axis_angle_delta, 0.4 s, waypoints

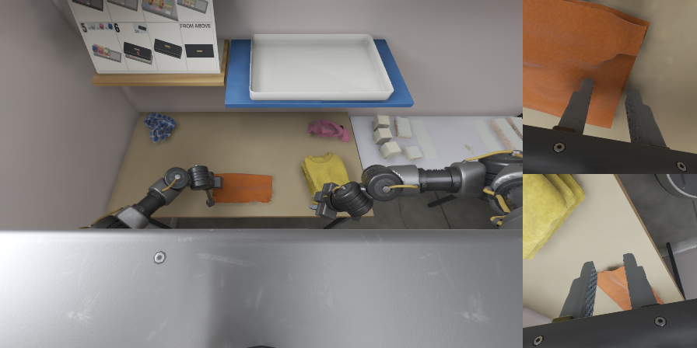R 341 -194 911, 26 26 -93, -93 34 -16, 30. L 458 209 783, 26 -4 -97, -1 100 -4, 36. Base. Head 0 64. Camera 112 0 1617, 44 0 -90, 0 -100 0

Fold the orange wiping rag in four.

right position: 0.0 0.0 0.0
left position: 0.2 0.0 -0.9; rotation: 0.07 -0.87 0.49 0.1
base: 0.0 0.0 0.0
head: 0.0 -0.1
